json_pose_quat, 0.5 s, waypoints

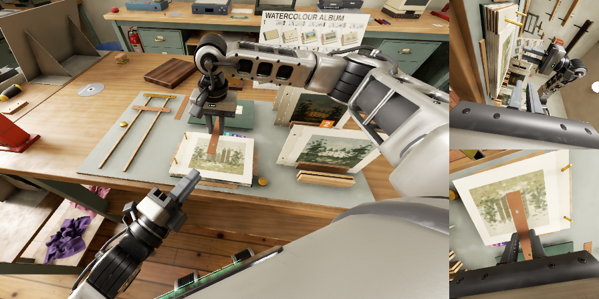R 443 -120 90, 0 0 -100, 49 87 0, 23. L 307 -22 96, 60 -80 3, 3 6 100, 10. Base. Head -20 52. Camera 111 -26 434, 58 -21 -79, -34 -94 0
{"right": {"position": [0.443, -0.120, 0.090], "rotation": [0.001, 0.252, 0.968, -0.001], "gripper": 0.023}, "left": {"position": [0.307, -0.022, 0.096], "rotation": [0.688, 0.653, 0.241, 0.206], "gripper": 0.010}, "base": [0.000, 0.000, 0.000], "head": [-0.350, 0.907]}

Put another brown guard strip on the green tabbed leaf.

{"right": {"position": [0.458, 0.000, 0.098], "rotation": [0.001, 0.247, 0.969, 0.003], "gripper": 0.000}, "left": {"rotation": [0.689, 0.652, 0.240, 0.206]}}
